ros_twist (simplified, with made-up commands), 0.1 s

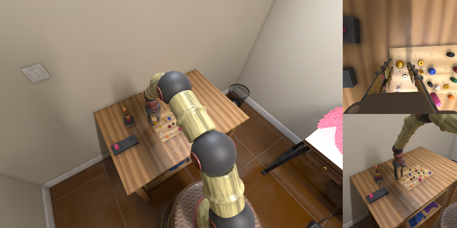R 673 184 40, 0 0 -100, 38 -93 0, 43. Base. Camera 52 181 977, 57 -11 -81, -18 -98 0

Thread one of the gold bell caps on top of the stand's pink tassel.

twist: {linear: {x: 0.000, y: 0.001, z: -0.025}, angular: {x: 0.00, y: 0.00, z: 0.00}}
gripper: {position: 0.043}
cmd_vel: {linear: {x: 0.000, y: 0.000}, angular: {z: 0.00}}
